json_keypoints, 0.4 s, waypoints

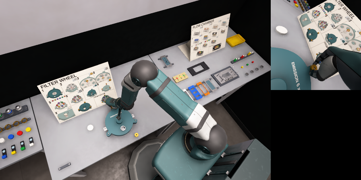R 542 106 900, 3 -9 -100, 95 31 0, 8, tips 14 30 124, 17 62 125, 6 44 64. Base. Camera 179 338 1943, 31 -37 -88, -66 -75 9
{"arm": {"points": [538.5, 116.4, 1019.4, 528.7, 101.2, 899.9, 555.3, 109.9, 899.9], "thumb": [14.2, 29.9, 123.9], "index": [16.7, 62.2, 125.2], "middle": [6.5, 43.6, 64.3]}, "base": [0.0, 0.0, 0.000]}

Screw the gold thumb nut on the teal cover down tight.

{"arm": {"points": [543.3, 94.9, 1019.8, 532.4, 99.5, 899.9, 552.3, 101.5, 899.9], "thumb": [19.6, 60.7, 110.9], "index": [21.3, 31.1, 110.5], "middle": [6.5, 44.6, 62.6]}, "base": [0.1, 0.0, -0.001]}
